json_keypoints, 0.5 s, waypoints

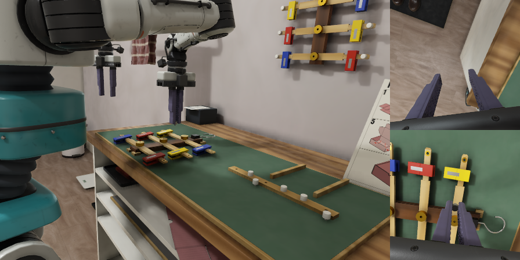R 507 -25 89, -1 0 -100, 97 -25 -1, 12. L 523 412 140, 0 0 -100, 24 -97 0, 54. Base. Camera -180 -663 279, 76 61 -23, 63 -78 4
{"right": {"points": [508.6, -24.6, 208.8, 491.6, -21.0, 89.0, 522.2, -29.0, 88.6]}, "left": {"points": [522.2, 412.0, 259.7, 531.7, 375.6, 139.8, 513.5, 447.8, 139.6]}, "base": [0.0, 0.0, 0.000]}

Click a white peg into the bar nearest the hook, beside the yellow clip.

{"right": {"points": [535.4, 63.6, 208.4, 525.7, 66.0, 88.4, 545.1, 60.8, 88.4]}, "left": {"points": [522.2, 412.2, 259.7, 531.7, 375.6, 139.9, 513.5, 447.8, 139.6]}, "base": [-0.6, 0.0, 0.000]}
